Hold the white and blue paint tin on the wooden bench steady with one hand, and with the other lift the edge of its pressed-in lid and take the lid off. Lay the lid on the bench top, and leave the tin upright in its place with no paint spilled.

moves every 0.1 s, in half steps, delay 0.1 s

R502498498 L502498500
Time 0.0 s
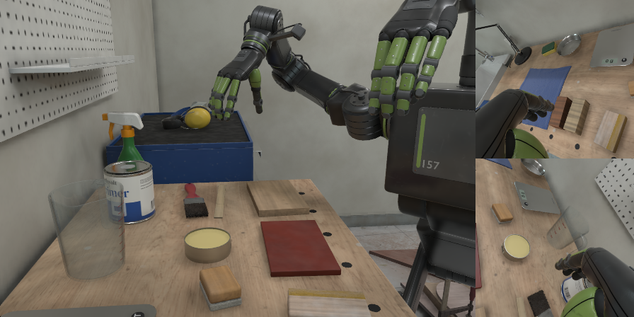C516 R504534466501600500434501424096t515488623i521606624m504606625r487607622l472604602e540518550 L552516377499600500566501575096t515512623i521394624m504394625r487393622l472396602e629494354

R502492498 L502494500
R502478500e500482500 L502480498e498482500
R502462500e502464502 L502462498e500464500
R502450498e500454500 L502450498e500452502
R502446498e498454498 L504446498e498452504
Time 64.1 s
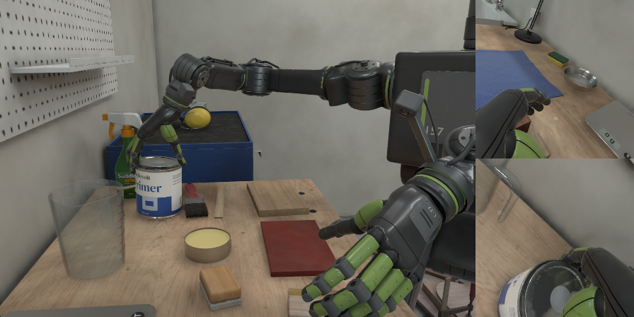C516 R456564465513599506402513485096t515498626i521610621m504611624r487607622l472604602e515521531 L522557347422558523528500596096t515522617i521385618m504384620r487383616l472386595e639528334

hold
hold
hold
hold
hold
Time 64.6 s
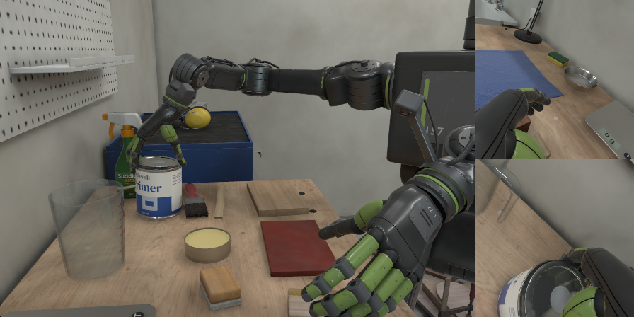C516 R456564465513599506402513485096t515498626i521610621m504611624r487607622l472604602e515521531 L522557347422558523528500596096t515522617i521385618m504384620r487383616l472386595e639528334

Rt500562491i495475505r506486503
hold
hold
hold
hold
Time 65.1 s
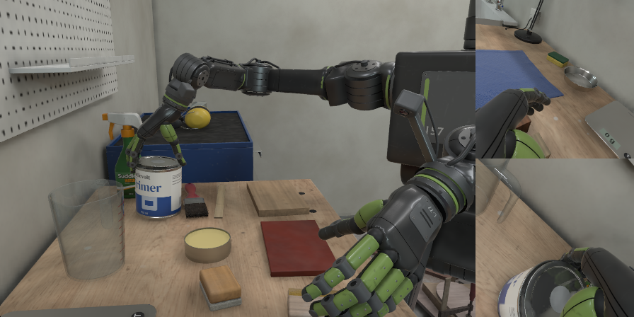C516 R456563464512599505402513485096t515499626i521610621m504611624r488607622l472604602e515521531 L522557347422558523528500596096t515522617i521385618m504384620r487383616l472386595e639528334

hold
Rt502470500i503488502m499484501r497493499l500489505
Rt502447501i503493501m499493500r498497497l501489506
Rt501446502i504503500m499504499r498505497l501496502
Rt500476498i504506500m499508499r497506498
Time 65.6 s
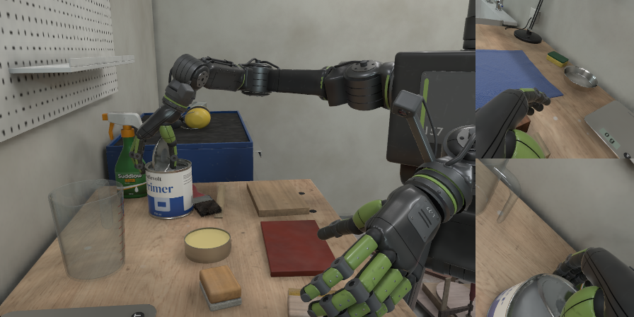C516 R456564465512599505402513485072t515503625i520590626m504590626r490592622l472595607e515520531 L522557347422558523528500596096t515522617i521385618m504384620r487383616l472386595e639528334

Ri503507500m499507499
Ri501504500r498502500
Ri499502500m500501500
hold
hold
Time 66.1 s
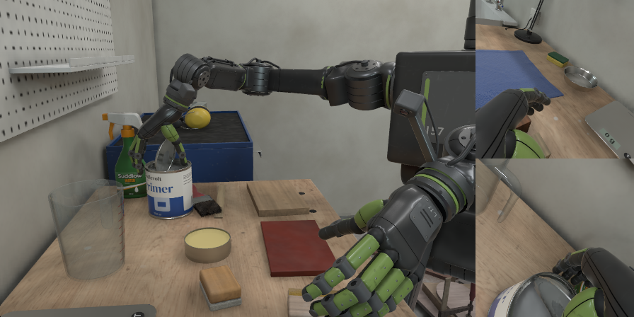C516 R456564465512599506402513485086t515496625i522597626m504597625r488597622l473596606e515520532 L522557347422558523528500596096t515522617i521385618m504384620r487383616l472386595e639528334

hold
hold
hold
hold
hold
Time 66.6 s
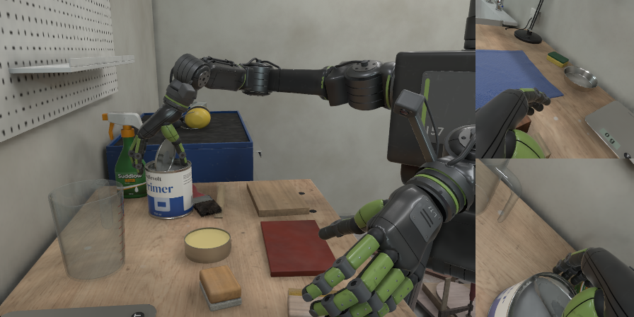C516 R456564465512599506402513485086t515496625i521597626m504597625r488597622l473597606e515520531 L522557347422558523528500596096t515522617i521385618m504384620r487383616l472386595e639528334

hold
hold
hold
hold
hold
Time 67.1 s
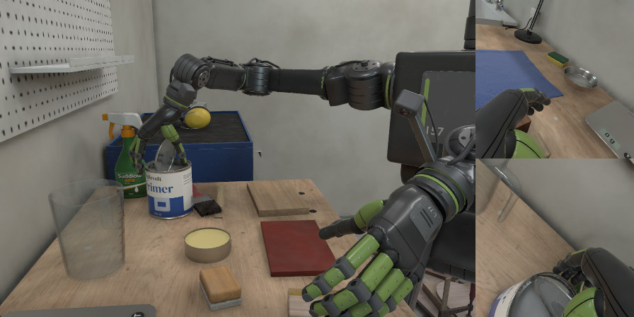C516 R456564465512599506402513485086t515496625i521597626m504597625r488597622l473597606e515520531 L522557347422558523528500596096t515522617i521385618m504384620r487383616l472386595e639528334

hold
hold
hold
hold
hold
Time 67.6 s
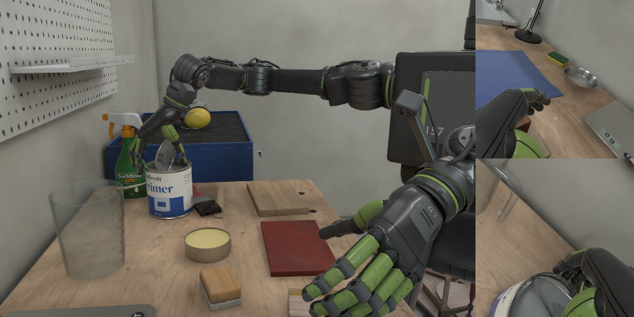C516 R456564465512599506402513485086t515496625i521597626m504597625r488597622l473597606e515520531 L522557347422558523528500596096t515522617i521385618m504384620r487383616l472386595e639528334

hold
hold
hold
hold
hold
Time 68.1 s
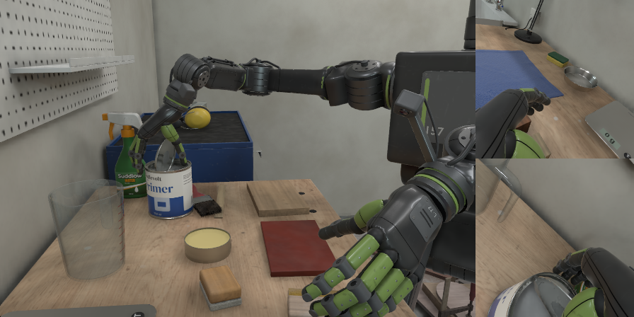C516 R456564465512599506402513485086t515496625i521597626m504597625r488597622l473597606e515520531 L522557347422558523528500596096t515522617i521385618m504384620r487383616l472386595e639528334

hold
hold
hold
R502492500
R504486500
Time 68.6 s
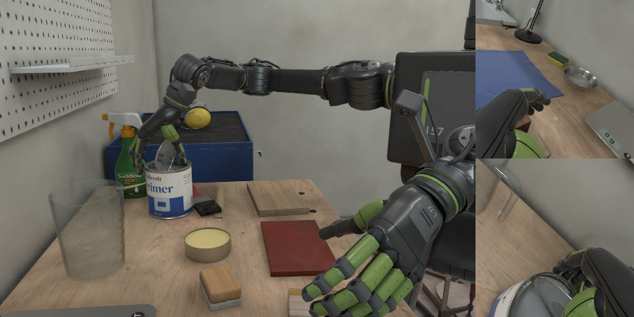C516 R456564465512599506402513485086t515496625i521597626m504597625r488597622l473597606e515520531 L522557347422558523528500596096t515522617i521385618m504384620r487383616l472386595e639528334

R504488500
hold
R502496500
hold
R504492500
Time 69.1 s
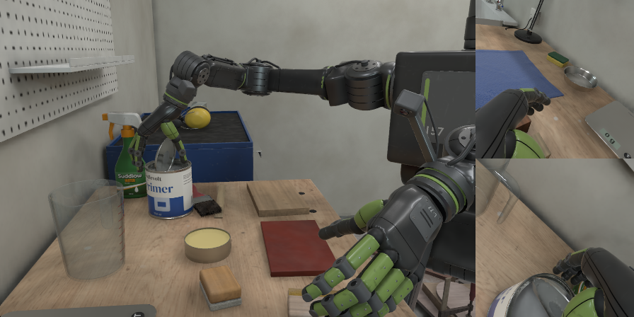C516 R456562465512599506402513485086t515496625i521597626m504597625r488597622l473597606e515520531 L522557347422558523528500596096t515522617i521385618m504384620r487383616l472386595e639528334

R504484500
R504474500
R504468502
R506464502500502502500
R510464501500504502500
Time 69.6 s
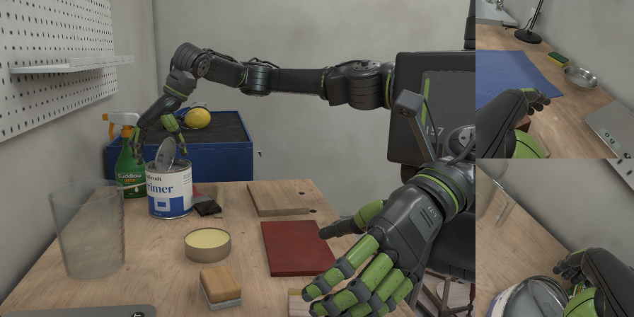C516 R457556465512599505402512485086t515496625i521597626m504597625r488597622l473597606e514520531 L522557347422558523528500596096t515522617i521385618m504384620r487383616l472386595e639528334

R516466499500508502500
R518466499498508502500
R516474499498506502500
R510484501500506502500
R506492502
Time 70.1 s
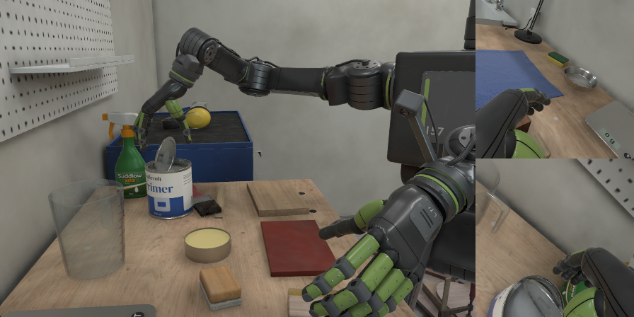C516 R460550465510599504401511491086t515496625i521597626m504597625r488597622l473597606e514520530 L522557347422558523528500596096t515522617i521385618m504384620r487383616l472386595e639528334

hold
hold
R502498500500502500500t500506500i500494500m500493500r500493500l500493503
R502498500500504500500t500511500i500489500m500488500r500488500l500489503
R502498502500506500500t500511500i500489500m500488500r500488500l500489502
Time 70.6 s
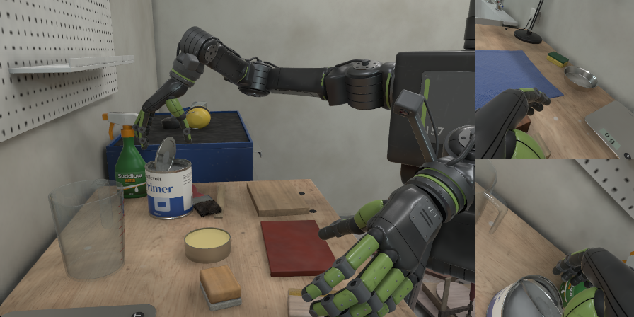C516 R460550465510599504401511493075t515502625i521591626m504591625r488591622l473590609e514520530 L522557347422558523528500596096t515522617i521385618m504384620r487383616l472386595e639528334

R500500502500510498500t500510500i500490500m500488500r500488500l500487500
R500502502500514498500t500510500i500489500m500488500r500488500l500489500
R500502502500516498500t500510500i500489500m500488500r500488500l500490500
R498502502500516498500t500509500i500489500m500495500r500495500
R498502502500516498500t500509500i500494500m500495500r500495500
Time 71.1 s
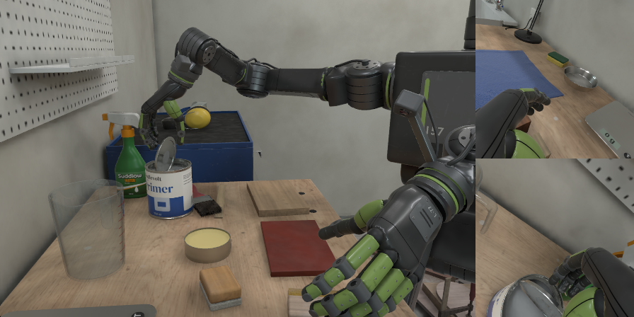C516 R459551465513599503401512505042t515517625i521575626m504573625r488574622l473574609e512521528 L522557347422558523528500596096t515522617i521385618m504384620r487383616l472386595e639528334

R500502504500514498500t500504499i500496499
R500500502500512498500t502522494i499487497m500491498
R500498502500510500500t501506498i500495499m500498499
R502498502500506500500t502519495i499490498m500496499
Rt499491503i500507502m500503501
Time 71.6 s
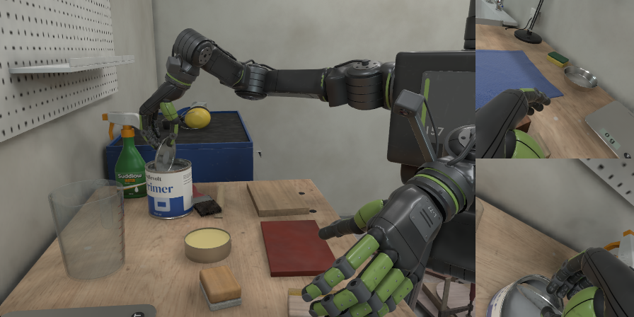C516 R458551465514599501402513515019t516532622i521564624m504568624r488571622l473573609e511522526 L522557347422558523528500596096t515522617i521385618m504384620r487383616l472386595e639528334

hold
hold
hold
Rt500498500
hold
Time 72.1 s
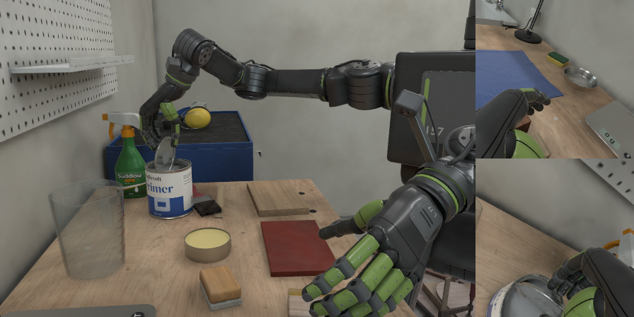C516 R458551466514599501402514516031t515524624i521570626m504570625r488571622l473573609e511522526 L522557347422558523528500596096t515522617i521385618m504384620r487383616l472386595e639528334

hold
hold
R502496500
R500498500
R498498500
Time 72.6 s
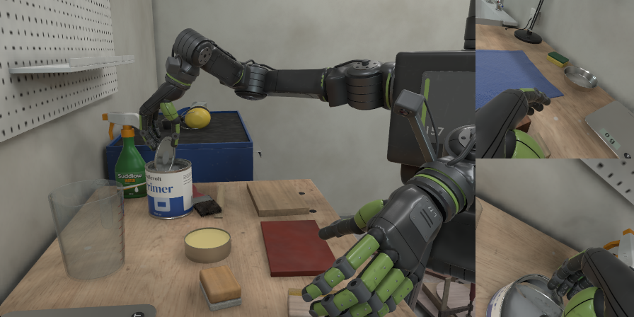C516 R458551466514599501402514516032t515523624i521570626m504570625r488571622l473573609e511522526 L522557347422558523528500596096t515522617i521385618m504384620r487383616l472386595e639528334

R494498502
R492498502
R492498502
R492498502
R492496504
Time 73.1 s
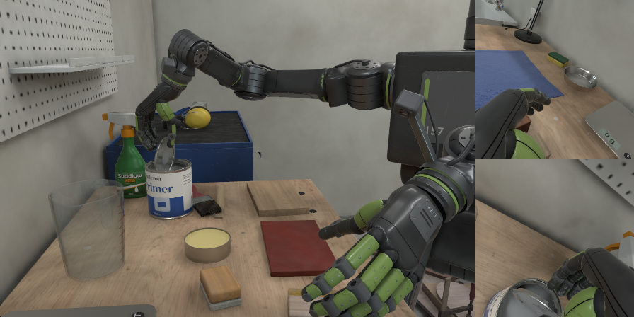C516 R455552466514599501402514516032t515523624i521571626m504570625r488571622l473573609e511522525 L522557347422558523528500596096t515522617i521385618m504384620r487383616l472386595e639528334

R492498504
R492498502
R494500502
R494500502
R492500504
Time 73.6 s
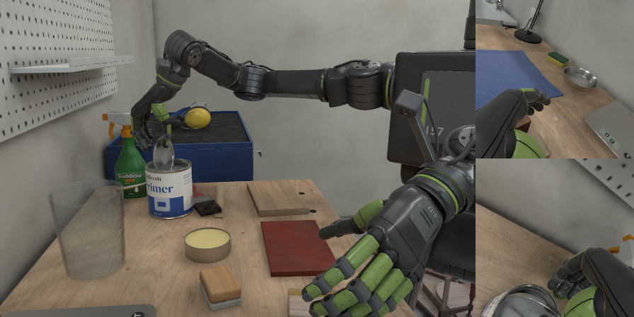C516 R452552467514599501402514516032t515523624i521571626m504570625r488571622l473573609e510523525 L522557347422558523528500596096t515522617i521385618m504384620r487383616l472386595e639528334

R492500504
R492500502
R492500502
R492502502
R494502502
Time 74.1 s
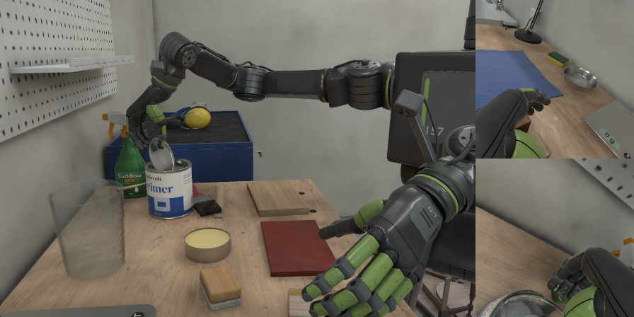C516 R449553468514599501402514516032t515523624i521571626m504570625r488571622l473573609e510523524 L522557347422558523528500596096t515522617i521385618m504384620r487383616l472386595e639528334

R494502502
R494502504
R492502504
R492502502
R494504502
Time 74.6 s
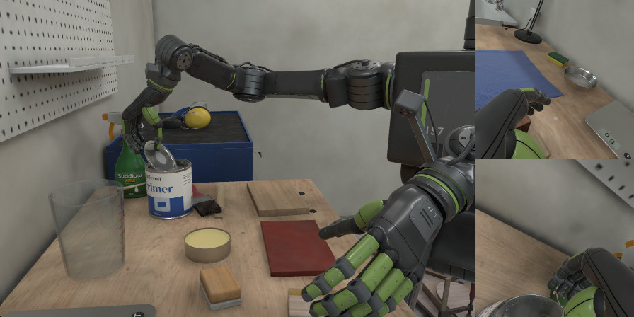C516 R447554469514599501402514516032t515523624i521571626m504570625r488571622l473573609e510523524 L522557347422558523528500596096t515522617i521385618m504384620r487383616l472386595e639528334

R494504502
R494502502
R496500502
R498500502
hold
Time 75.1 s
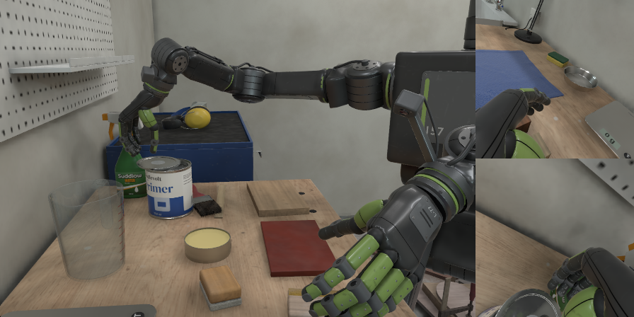C516 R445556469514599501402514516032t515523624i521571626m504570625r488571622l473573609e509524523 L522557347422558523528500596096t515522617i521385618m504384620r487383616l472386595e639528334

hold
R502496500
hold
hold
hold
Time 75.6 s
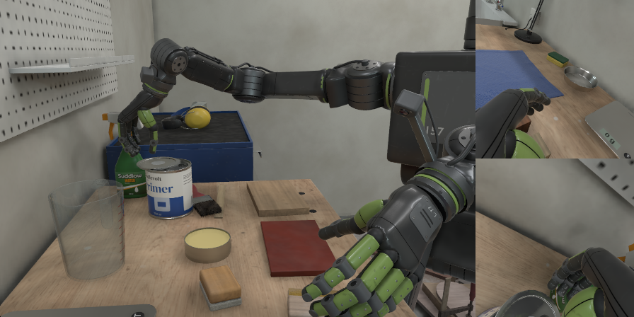C516 R445556469514599501402514516032t515523624i521571626m504570625r488571622l473573609e509524523 L522557347422558523528500596096t515522617i521385618m504384620r487383616l472386595e639528334

hold
hold
hold
R506494500
R510490499500500502500
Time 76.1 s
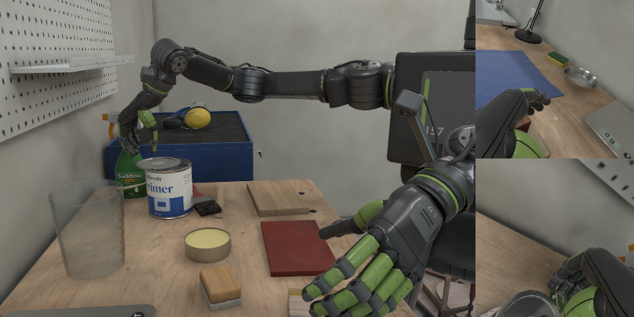C516 R445556469514599501402514516032t515523624i521571626m504570625r488571622l473573609e509524523 L522557347422558523528500596096t515522617i521385618m504384620r487383616l472386595e639528334

R516488499500496508500
R522486499499490514500
R526490498499486522500
R530494498498482528500
R530496498498482528500
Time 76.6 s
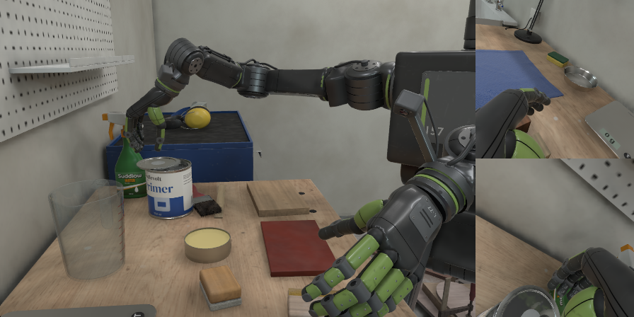C516 R449554469498600501400498506032t515523624i521571626m504570625r488571622l473573609e515520532 L522557347422558523528500596096t515522617i521385618m504384620r487383616l472386595e639528334

R528496500498482526500
R522496499499486520500
R516498499499490512500
R508498498498496506500
hold
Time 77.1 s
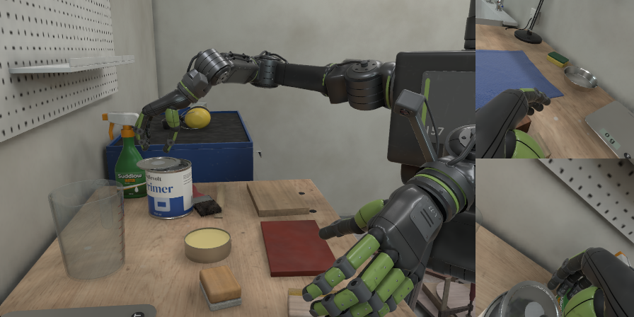C516 R453554468483598499402483495032t515523624i521571626m504570625r488571622l473573609e521515539 L522557347422558523528500596096t515522617i521385618m504384620r487383616l472386595e639528334

hold
R504496502
hold
Rt501500500i500501500
Rt518508500i501510501m500507502r500501500
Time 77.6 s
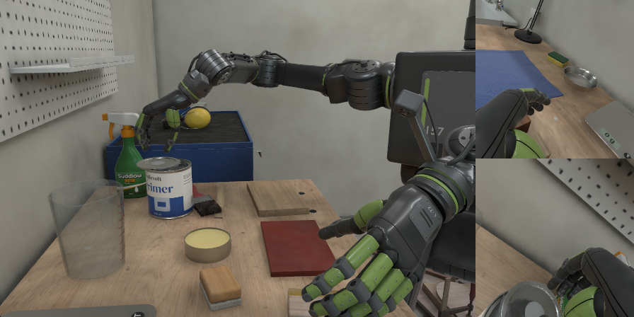C516 R453554468483598499402483495032t515523624i521571626m504570625r488571622l473573609e522515539 L522557347422558523528500596096t515522617i521385618m504384620r487383616l472386595e639528334

Rt542527491i502534497m500529504r499514502l498505500
Rt551547475i504556484m500553498r498534500l495516498
Rt534560460i505556476m501565484r496562484l489538487
Rt502558456i504539475m501549479r496555478l490541479
Rt486539469m501527483r497534481l493532479
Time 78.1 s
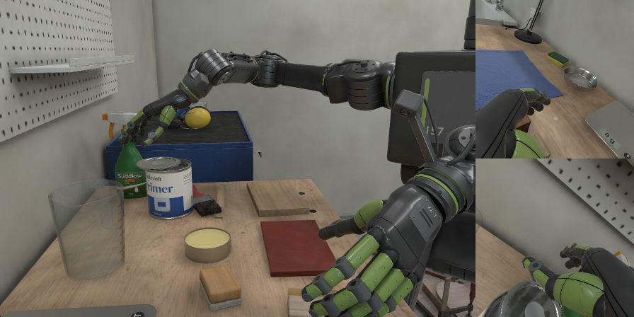C516 R453554468483598499402483495037t570585588i526635606m504639616r484629612l463607599e522515539 L522557347422558523528500596096t515522617i521385618m504384620r487383616l472386595e639528334

Rt496514486i500506494m500509492r499510492l497514487
Rt499499501i496491509m500493505r500499500
Rt499483511i490458527m499452518r501476514l501490508
Rt485470514i491426527m500410499r504426510l507454517
Rt472459507i495424515m502410461r507407474l515423496
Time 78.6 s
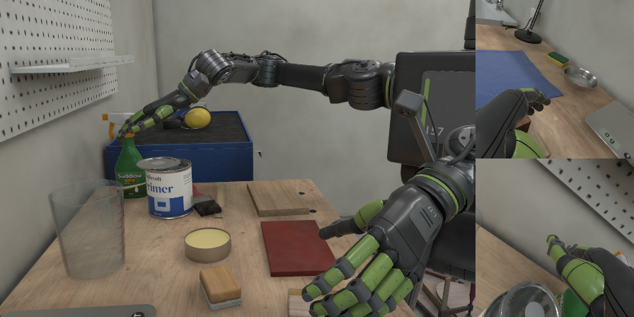C516 R453554468483598499402483495000t556587586i517604624m504599626r484611618l462607597e522515539 L522557347422558523528500596096t515522617i521385618m504384620r487383616l472386595e639528334

Rt467459496i500445501m503444452r506429448l515431467
Rt476473494l517465457
Rt486483496i500491498r501497479l507494474
Rt494494497i500496499m500500495r500500495
Ri500496499l500500497
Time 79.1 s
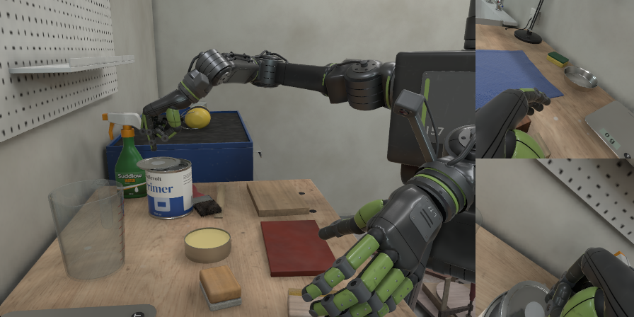C516 R453554468483598499402483495000t523546583i517551625m506543578r490540567l477539562e522515539 L522557347422558523528500596096t515522617i521385618m504384620r487383616l472386595e639528334

R502500500t498499498
R502504500i500499500m500500499
R504512500
R504518500
R504520500
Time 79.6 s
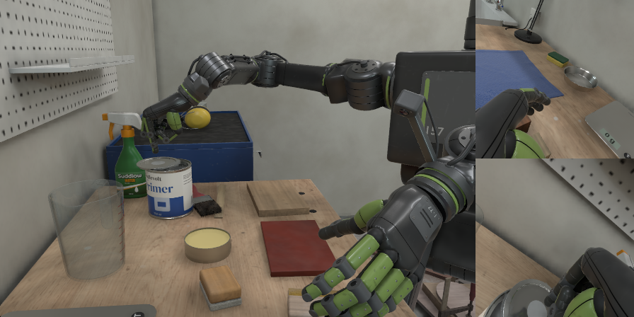C516 R453557468483598499402483495000t521544580i517547624m506544575r490540566l478539560e522515539 L522557347422558523528500596096t515522617i521385618m504384620r487383616l472386595e639528334

R502516500
R502512502
R502506502
R504502500
hold
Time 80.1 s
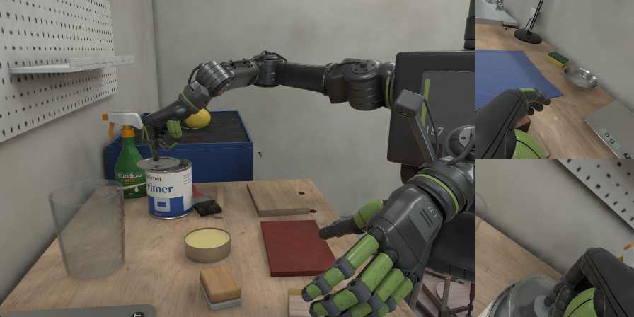C516 R453560468483598499402483496000t521544580i517547624m506544575r490540566l478539560e522515539 L522557347422558523528500596096t515522617i521385618m504384620r487383616l472386595e639528334

hold
hold
hold
hold
R502498500
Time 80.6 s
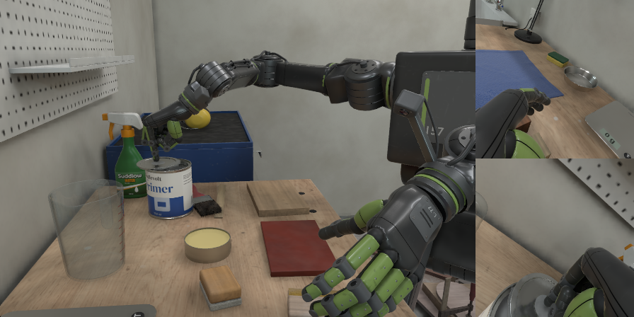C516 R453560468483598499402483496000t521544580i517547624m506544575r490540566l478539560e522515539 L522557347422558523528500596096t515522617i521385618m504384620r487383616l472386595e639528334

R504500500
hold
R504500502
R504500502
R508500500
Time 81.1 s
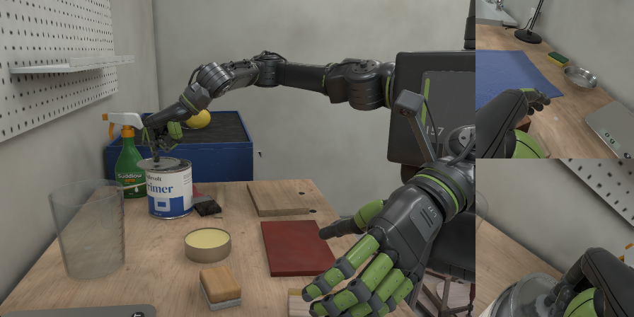C516 R453561468483598499402483495000t521544580i517547624m506544575r490540566l478539560e522515539 L522557347422558523528500596096t515522617i521385618m504384620r487383616l472386595e639528334

R512500499
R514500499
R514500497
R514498497
R516498497
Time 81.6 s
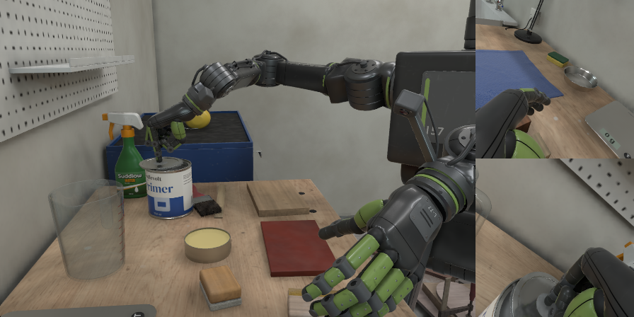C516 R456561468482598499402482496000t521544580i517548625m506544575r490540566l478539560e522515539 L522557347422558523528500596096t515522617i521385618m504384620r487383616l472386595e639528334

R516498497
R514498499
R514498499i500499500
R514498497
R512498497
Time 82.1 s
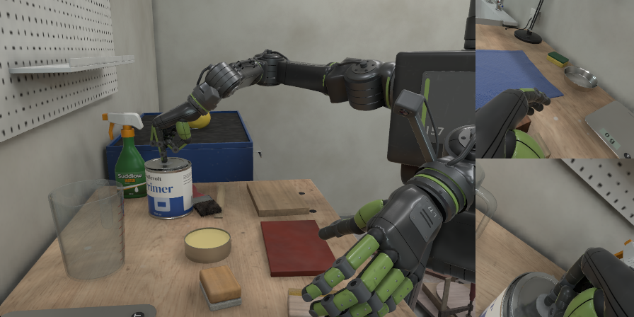C516 R459561467482598499402482496000t521544580i517548625m506544575r490540566l478539560e523514540 L522557347422558523528500596096t515522617i521385618m504384620r487383616l472386595e639528334

R510498499
hold
hold
hold
hold
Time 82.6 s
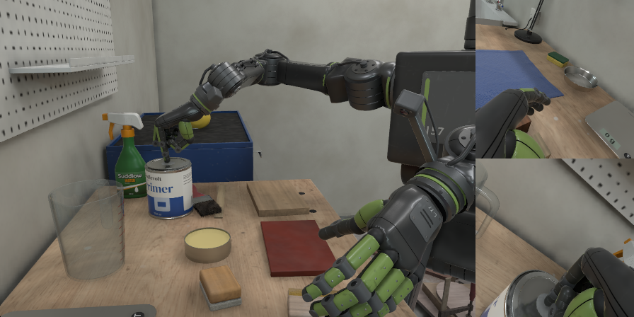C516 R460561467483598499402483496000t521544580i517548625m506544575r490540566l478539560e523514540 L522557347422558523528500596096t515522617i521385618m504384620r487383616l472386595e639528334

hold
hold
hold
R504500498
hold
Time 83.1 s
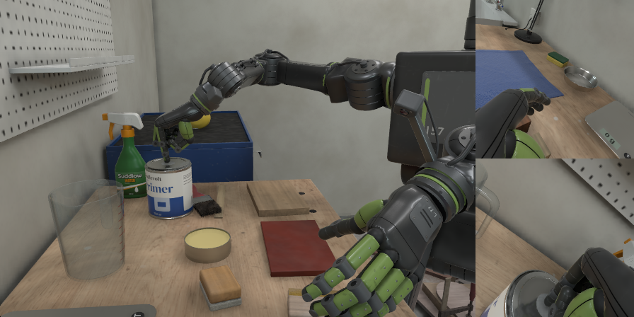C516 R460561467483598499402482496000t521544580i517548625m506544575r490540566l478539560e523514540 L522557347422558523528500596096t515522617i521385618m504384620r487383616l472386595e639528334

hold
R504498498
R504500496
hold
hold
